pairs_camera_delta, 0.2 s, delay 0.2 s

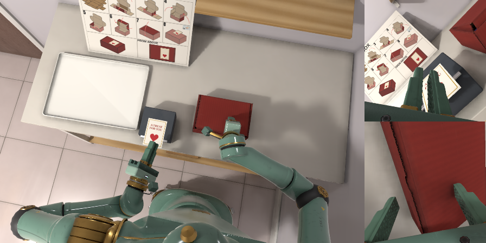R 168 34 1058, 9 -22 97, 15 -96 -23, 79. L -100 83 1003, 35 -89 29, 49 43 76, 9. Base. Camera 1923, -1 -22 -98

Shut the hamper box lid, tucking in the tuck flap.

R: position x=+0 y=-2 z=-3 rotation rx=-1.0 ry=-0.4 rz=+0.1 grip=-4 | L: position x=-31 y=+36 z=+2 rotation rx=+8.7 ry=-21.8 rz=+17.6 grip=-9 | base forward=+0 left=+0 turn_left=+0.0
